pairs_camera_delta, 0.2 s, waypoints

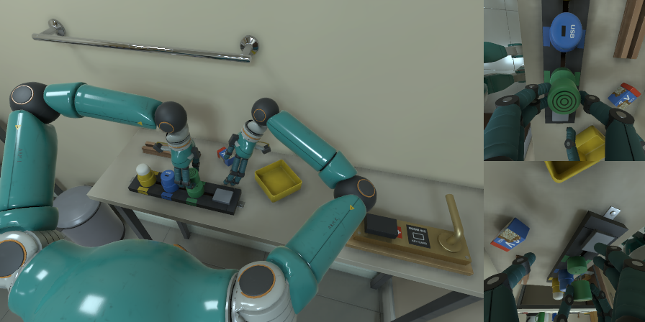R -42 22 819, -44 64 63, 13 74 -66, 89, tips 0 -54 146, 12 53 146, -12 53 147. L -148 45 774, 6 62 79, 27 -77 58, 36, tips 0 27 145, 12 -27 147, -12 -25 146. Base. Camera 705, -4 -66 -75

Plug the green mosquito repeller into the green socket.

R: position x=+0 y=+0 z=+0 grip=+1 thumb thumb_x=+0 thumb_y=+0 thumb_z=+0 index index_x=+0 index_y=+0 index_z=+1 middle middle_x=+0 middle_y=+0 middle_z=+0 | L: position x=+0 y=+2 z=+4 rotation rx=-0.4 ry=+0.7 rz=+2.0 grip=-16 thumb thumb_x=+0 thumb_y=-19 thumb_z=-7 index index_x=+0 index_y=+15 index_z=-4 middle middle_x=+0 middle_y=+14 middle_z=-4 | base forward=+0 left=+0 turn_left=+0.0
